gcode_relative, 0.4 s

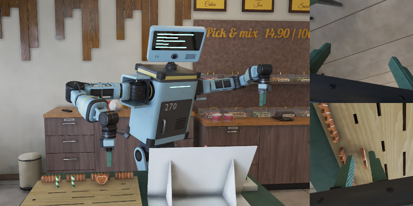R 204 -546 930, 0 0 -100, 83 -55 0, 28. L 415 431 1151, 0 -1 -100, -35 94 -1, 110. Base. Camera 1323 -1241 1367, -75 65 -12, 66 76 0

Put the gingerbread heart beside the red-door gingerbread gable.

T1 G91 G1 X-17.9 Y-27.7 Z-25.6
